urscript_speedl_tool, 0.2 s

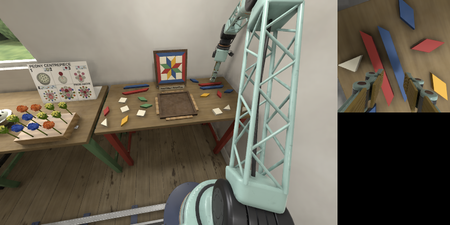R 401 542 909, -1 100 -1, -33 -2 -95, 46. Base. Camera 652, 0 75 67, 100 0 0

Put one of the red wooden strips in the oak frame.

speedl(in_tool([0.005, -0.118, 0.014, 0.01, 0.03, -1.27]), a=5)
rq_move(198)
set_base([0.000, 0.000, 0.00])
